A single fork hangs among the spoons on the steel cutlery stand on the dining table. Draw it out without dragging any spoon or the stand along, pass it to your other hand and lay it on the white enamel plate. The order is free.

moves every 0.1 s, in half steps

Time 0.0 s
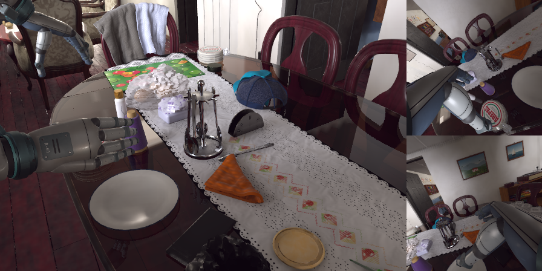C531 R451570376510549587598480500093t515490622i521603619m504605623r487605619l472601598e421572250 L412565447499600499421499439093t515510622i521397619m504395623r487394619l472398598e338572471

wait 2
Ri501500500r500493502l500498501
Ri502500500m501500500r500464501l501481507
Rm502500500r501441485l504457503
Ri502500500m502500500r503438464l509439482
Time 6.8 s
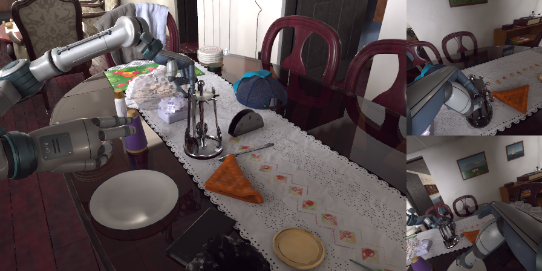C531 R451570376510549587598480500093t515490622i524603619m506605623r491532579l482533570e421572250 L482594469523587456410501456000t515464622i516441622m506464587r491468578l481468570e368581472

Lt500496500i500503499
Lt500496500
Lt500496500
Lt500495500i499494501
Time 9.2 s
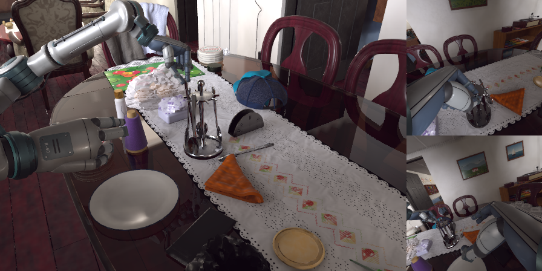C531 R451570376510549587598480500060t515510622i524585623m506585623r491532579l482533570e421572250 L480582468523587456410501456000t515459622i517444621m506465578r492472566l483469557e369579471

Rt500507500i500489500m500488500 L472456487
Rt500505500i500490500m500489500 L464466484t502486494m500501496r500499497
Rt500505500i500491500m500495500 L460474482m501501496
Rt500506500m500496500 L464480482
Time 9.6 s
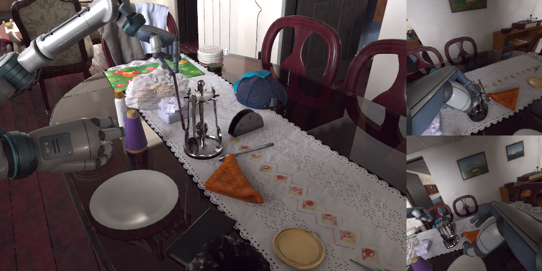C531 R450570376510549587598480500042t515517622i524573623m506574623r491532579l482533570e421572250 L472575464523587456410502456000t515459622i517444621m507466574r492471564l483469557e364577472

Rt500507500 L475488489m500501496
Rt500504499i499495499m500494499r500499498l501500499 L489496495
Rt500500499i499500500m500499500r500500499l500500501
Rt500502500i500501500l500500501
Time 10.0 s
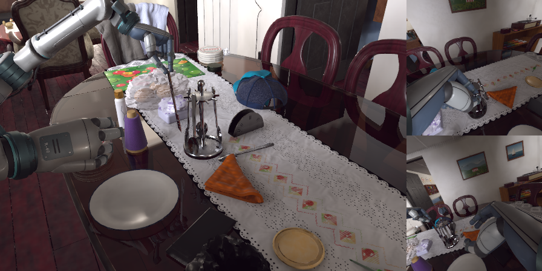C531 R451570376510549587598480500035t515521622i523571623m506570623r491531578l482532570e421572250 L470574463523587456410501456000t515459622i517444621m507467571r492471564l483469557e362576472

Rl500500501 L500500500
R500500502 L498498496498498500500
R503502508500500502500 L497498490496492502500
R506506515500502504500 L496500484492484505500
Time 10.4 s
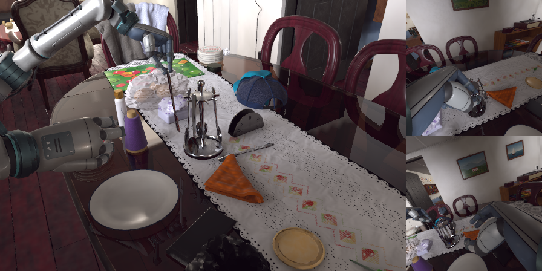C531 R451570378510549587598481500034t515523622i524572623m506572623r491532578l481532571e421572251 L470574462524586455412499453000t515459622i517444621m507467571r492471564l483469557e361576472

R506510521502502504500 L493498477489478507500
R509512529503504506500 L491498471487474509500
R512514537503504506500 L490498467487472509500
R513514543503504508500 L492500467485470512500e502490496
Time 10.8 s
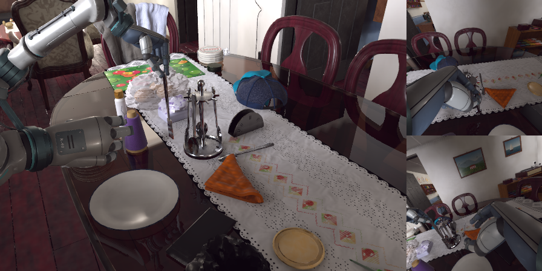C531 R453573385510548587599485497034t515523622i524572623m506572623r491532578l481532571e425567257 L468574455527583452424488437000t515459622i517444621m507467571r492471564l483469557e360574472

R513516547503504510500 L493498469485470512500e506490495
R515516547505506510500 L493500469485470512500
R515518547505506508500 L491498469485470510500
R515518547503504508500 L490498467485470510500
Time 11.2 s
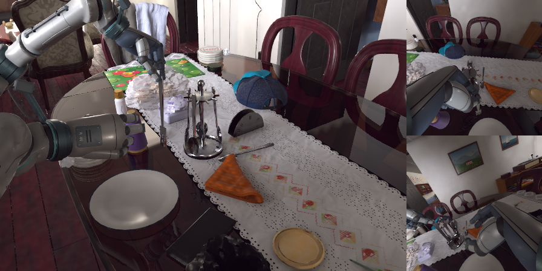C531 R456576395510546588599492493034t515523622i524572623m506572623r491532578l481532571e431561267 L466573448533580449441475423000t515459622i517444621m507467571r492471564l483469557e361571470

R515518547503504508500 L490498467485470512500
R515518547505504508500 L490500467485470512500
R513518549503504508500 L490498467485470510500
R511518547503504506500 L490498467485472510500
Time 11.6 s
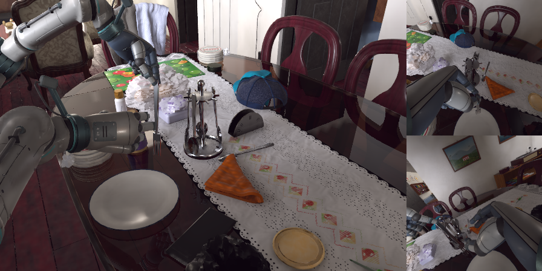C531 R459580406509545589600499490034t515523622i524572623m506572623r491532578l481532571e436558278 L464573441538577448462462416000t515459622i517444621m507467571r492471564l483469557e361566468

R509518545 L490500467483472512500t503486494i501508497
R506516538500502502500 L491500469485472512500e510480485
R505514532 L492498467485470510500
R505512524 L493498471487474509500
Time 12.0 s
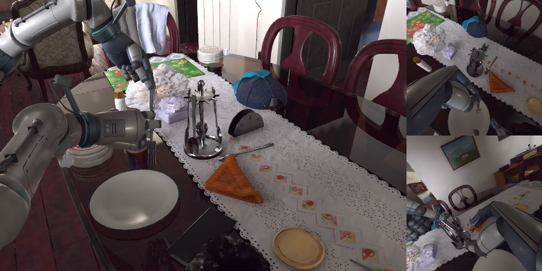C531 R461584414510544589599500489034t515523622i524572623m506572623r491532578l481532571e438557288 L463573434544574449484450415000t515458622i516443621m507467571r492471564l483469557e363561464

R502508516502500500500 L494498479491482507500
R499506510 L497500488494490505500
L498500496
hold
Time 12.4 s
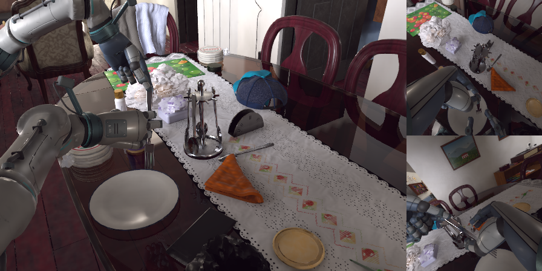C531 R461585415510544589599500489034t515523622i524572623m506572623r491532578l481532571e439557290 L462573432545573449491447416000t515458622i516443621m507467571r492471564l483469557e364558462

L500500500
hold
R502502504t500506500i500494500m500494500
R507508511
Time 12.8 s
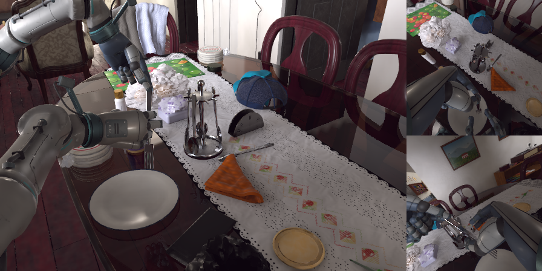C531 R461585416510544589599500489032t515524622i524572623m506571623r491532578l481532571e439557291 L462573432545574449491447416000t515458622i516443621m507467571r492471564l483469557e364558462

R510514519502500502500i500494500
R508516523t500507498i499495499m500496499r500499499l501500499
R507516523t500501500i500499500m500499500l501500500
R504510520
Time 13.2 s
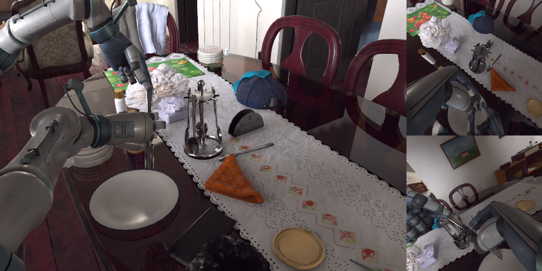C531 R463589421510543590599501489019t515531621i523565623m506565623r491531578l482532570e441558295 L462573432545574449491447416000t515458622i516443621m507467571r492471564l483469557e364558462

R501506512
hold
hold
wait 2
Rt500505500i500494499m500495500
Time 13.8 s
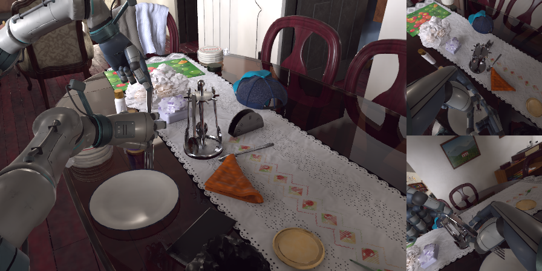C531 R463589422510543590599501489021t515530622i524566623m506565623r491531578l482532570e441558297 L462573432545574449491447416000t515458622i516443621m507467571r492471564l483469557e364558462

hold
Rt500505500m500494500
Rt500504500m500494500
Rt500504500i500499500m500494500
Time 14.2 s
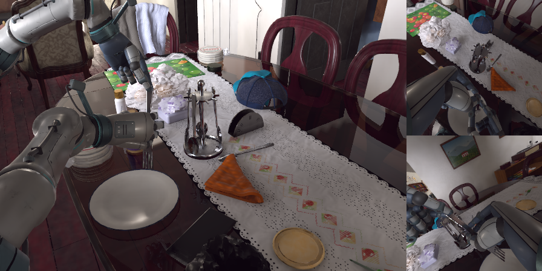C531 R463589422510543590599501489010t515535622i524560622m506559624r491531578l482532570e441558297 L462573432545574449491447416000t515458622i516443621m507467571r492471564l483469557e364558462

Rt500499500m500499500
Rt500503499i500503501m500498499
Rt500508497i499500500m500496498r500500497l501500499
Rt501512496i499498500m500494497r500499496l501499496
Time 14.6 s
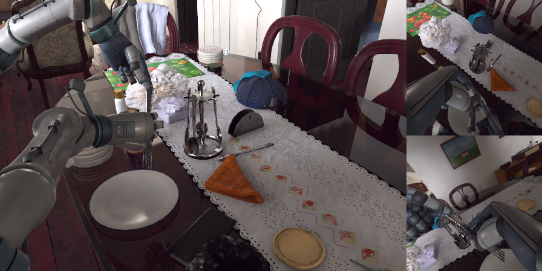C531 R463589422510543590599501489010t515535622i524562623m506558624r491531578l482532570e441558297 L462573432545574449491447416000t515458622i516443621m507467571r492471564l483469557e364558462

Rt501510496r500499496l502499496
Rt501510497i500497500m500492497r500499496l502499496
Rr500499496l502500496
Rr500499496l501499496
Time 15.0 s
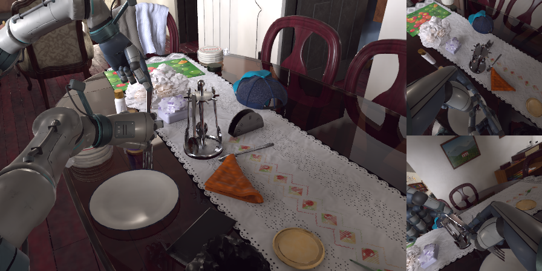C531 R463589422510543590599501489007t515536622i523560622m507558624r492530573l483531564e441558297 L462573432545574449491447416000t516458622i516443621m507467571r492471564l483469557e364558462

Rr500499496l501499496 Lt503490496i501508498
Rt501510496r500499496l500499496 L500498500t501497499i500503500r500500499
Lt500501500i500499500r499500500
Rr500499496 L500498500t500503500i500497500r499500500
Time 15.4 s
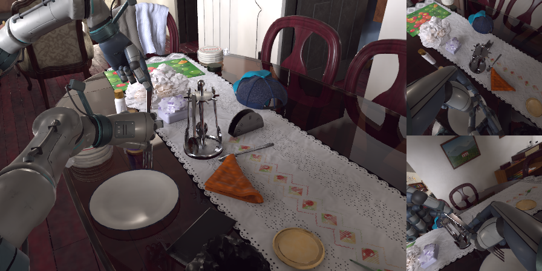C531 R463589422510543590599501489007t516536622i523560622m507558624r492529569l483530560e441558297 L462573432545574449491447416000t516459622i516442621m507467570r492471564l483469557e364558462

Rr500499496l501501498 L500496502t500505499i500495500r500500499
L501490506t500525499i499477501m500499507r500499506l500500502
R500502500 L501482510t500535500i499468500m500498510r500499507l500500505
R498514496498500498500r500500497 L500472516502500500500t499531501m500499507r500499505l500500507
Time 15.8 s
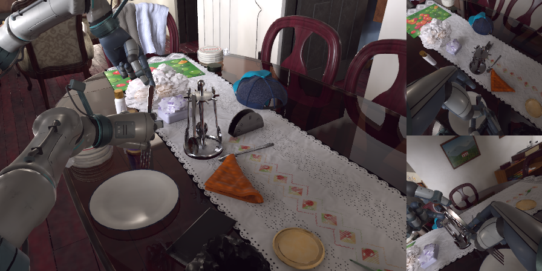C531 R463590422510543590599501489007t516537622i524560622m507558624r492528566l484531557e441558297 L462570434545574449491447416029t515485622i515416623m507466578r492471570l483469560e364557462

R495526492491498495500 L497464524504500500500t500516500i500488499m500500507r500498508l500500510
R491530493481496492500 L492458537508500499500m500498507r500499503l500500507e498494496
R487530495473494489500 L487458546512500499500t500501499i500501500m500498507r500499503e494498501
R484528500468492485500e490482517 L480468554516500498500r499499503l500499502e486500505
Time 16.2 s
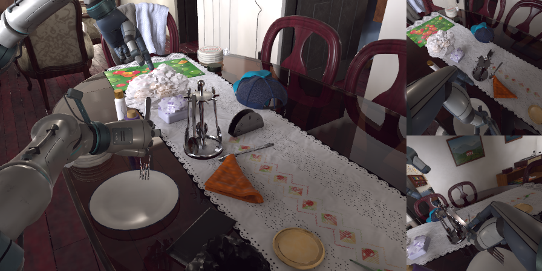C531 R461596420510555583599492493007t516537622i524560622m507558624r492528565l484531557e440556298 L460561442545577454490453412042t515495622i515411622m507464585r492469575l482469567e363555461

R484530500466492483500 L474476559520500496500l500499502e479504508
R484530500466492485500 L472482559522498496500l500499502e475508511
R484528502466492485500 L472482557522498498500l500499502e477510510
R486530499464492484500 L475484553520500498500l500499502
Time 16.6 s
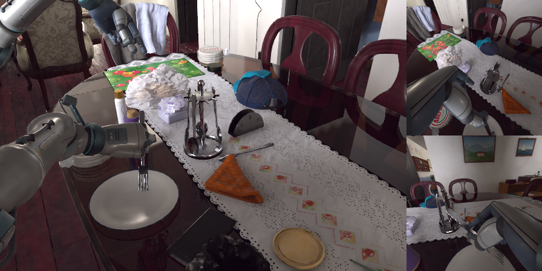C531 R457603420512573567598480503007t516537622i524560622m507558624r492528565l484531557e437552303 L454557455547582467490467406043t515495622i515411622m507464586r491468578l482468569e359557463

R484530500466492485500 L481488544516500498500
R484530502466492485500 L485492532514500499500
R484528502466492485500 L490494521510500499500l500500501
R484528500466492485500t500509497m499492496r500501498 L495496511
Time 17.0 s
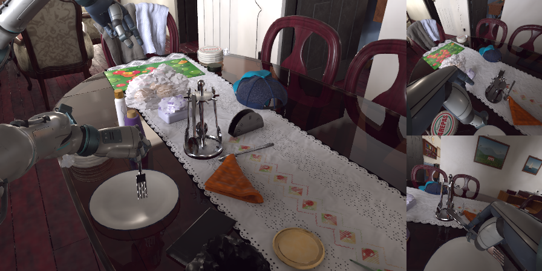C531 R454610420517586547595472516007t516537622i524560622m507558624r492528565l484531557e433547310 L452556462548584474489476404043t515495622i515411622m507464586r491468579l482468570e356558464

R484530500466492483500
R484532502466492483500
R484530502466494485500
R484534502466494485500
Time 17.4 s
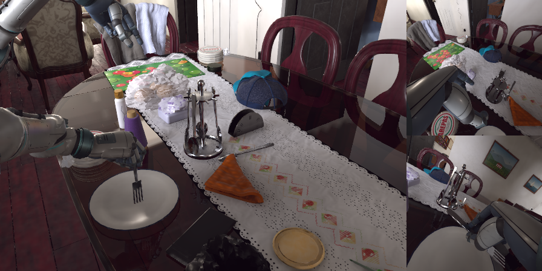C531 R450618419526593526590467529007t517536622i524560622m507557623r492529565l484531557e427543320 L451556462548584474489476404043t515495622i515411622m507464586r491468579l482468570e355558464

R484538500468492485500
R486556499475494489500
R490570501481496492500
R496564500489498495500
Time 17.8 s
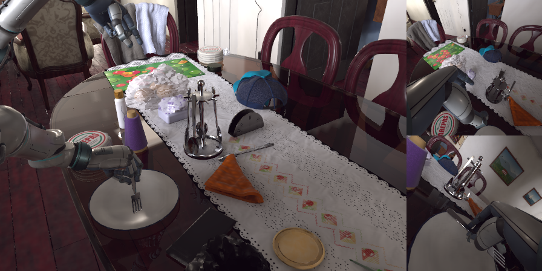C531 R447630419532594510586466539007t517536622i524560622m507557623r492529565l484531557e423544331 L451555462548584474489476404043t515495622i515411622m507464586r491468579l482468570e355558464

R498542500496498498500
R500522498
hold
R500500500
hold
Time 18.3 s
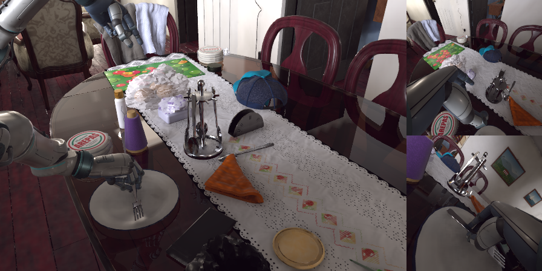C531 R447634419532594510586466540007t517536622i524560622m507557623r492529565l484531557e423546334 L451555462548584474489476404043t515495622i515411622m507464586r491468579l482468570e355558464

hold
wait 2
R500500500
R500504500
R500508500
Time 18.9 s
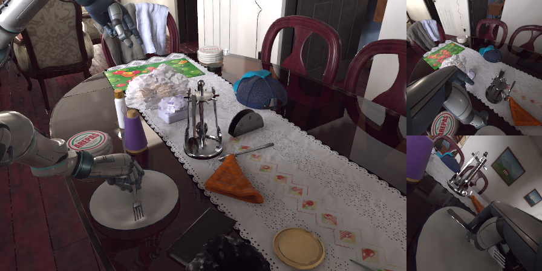C531 R447635419532594510586466540007t517536622i524560622m507557623r492529565l484531557e423546334 L451555462548584474489476404043t515495622i515411622m507464586r491468579l482468570e355558464

R500508500
R500508500
R500508500
R500508500
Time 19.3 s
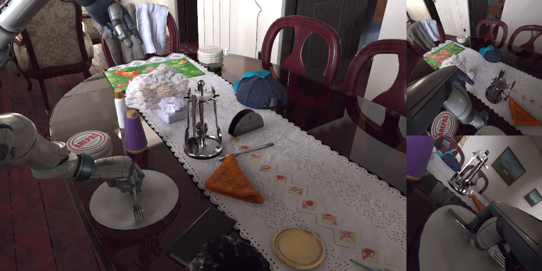C531 R447637419532594510586466539007t517536622i524560622m507557623r492529565l484531557e423547335 L451555462548584474489476404043t515495622i515411622m507464586r491468579l482468570e355558464

R500508500
R500508500
R500500500t498509496m499493497
hold
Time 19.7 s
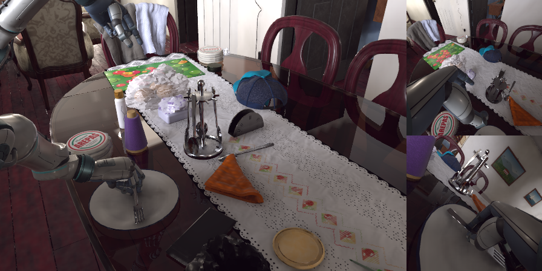C531 R447637419532594510586466539007t516536622i524560622m507557623r492529565l484531557e423547336 L451555462548584474489476404043t515495622i515411622m507464586r491468579l482468570e355558464

hold
hold
hold
hold
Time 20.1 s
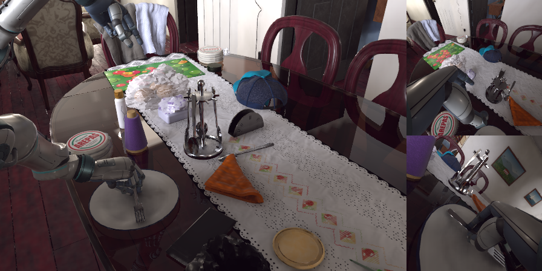C531 R447637419532594510586467539007t516536621i524560622m506557623r492529565l484531557e423547336 L451555462548584474489476404043t515495622i515411622m507464586r491468579l482468570e355558464

hold
hold
R500498500t500505499i500499500m500496499
Rt500501500m500499500r500500499l500500501
R502496502t500498500i500502500m500502500r500500501l501500500
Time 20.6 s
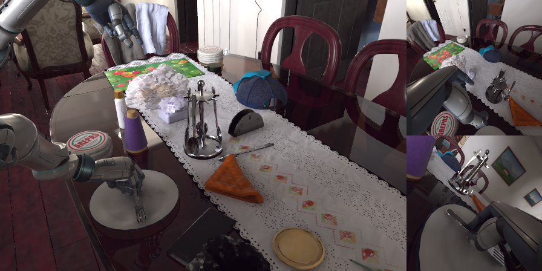C531 R447637419532594510586467539008t516535622i524560622m507558624r492529565l484531557e423547335 L451555462548584474489476404043t515495622i515411622m507464586r491468579l482468570e355558464

R502494502t500497499i500504500m500504499r499500500l501500500
R500490500t500492499i500510501m500511499r500500502l500500502
R500484500t499480500i500519500m500519499r500500503l499500505
R500472498t499478501i500519500m500523500r499502506l499501510
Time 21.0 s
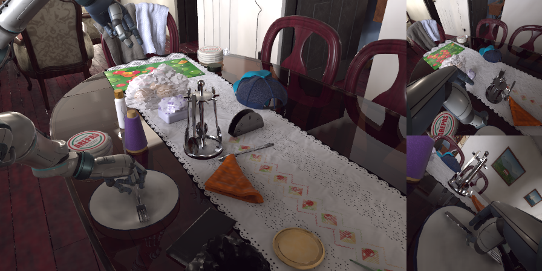C531 R448636419532594510585467540020t516531621i524566623m507565623r492528566l484531557e423546334 L451556462548584474489476404043t515495622i515411622m507464586r491468579l482468570e355558464

R500456496i500515500r499502508l499501507
R500432484i500508500l500500504
R501414470r500501504l500500502
R503410453r500501504l500501506
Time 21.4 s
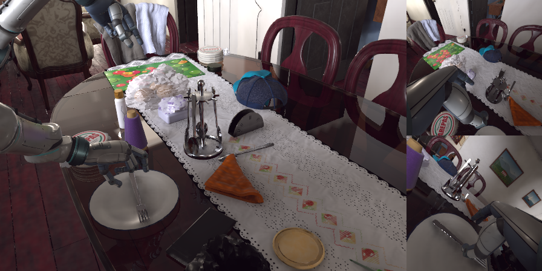C531 R448621415533594510585466540059t515511622i524585623m507585623r492530575l483531565e421540325 L451556462548584474489476404043t515495622i515411622m507464586r491468579l482468570e355558464

R506416445t500499500
R505436453
R505458467
R502480484
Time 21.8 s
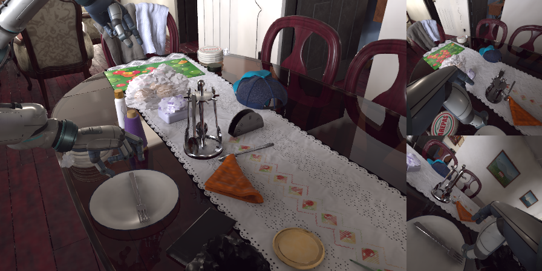C531 R449607405533594510585466540060t515510622i524585623m507585623r492531579l482532570e419536310 L451555462548584474489476404043t515495622i515411622m507464586r491468579l482468570e355558464

R502494496
hold
hold
hold
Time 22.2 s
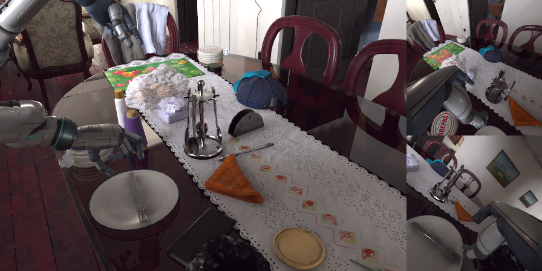C531 R449606405533594510585466540060t515510622i524585623m507585623r492531579l482532570e418536309 L451556462548584474489476404043t515495622i515411622m507464586r491468579l482468570e355558464

hold
hold
hold
hold
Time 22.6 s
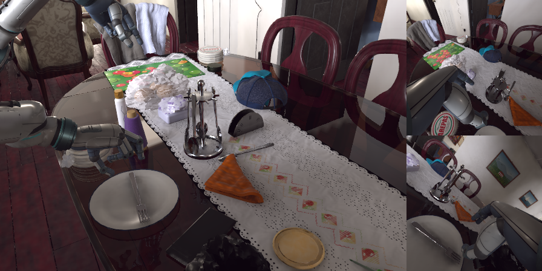C531 R449606405533594510585466540060t515510622i524585623m507585623r492531579l482532570e418536309 L451555462548584474489476404043t515495622i515411622m507464586r491468579l482468570e355558464

hold
hold
hold
hold
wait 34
done
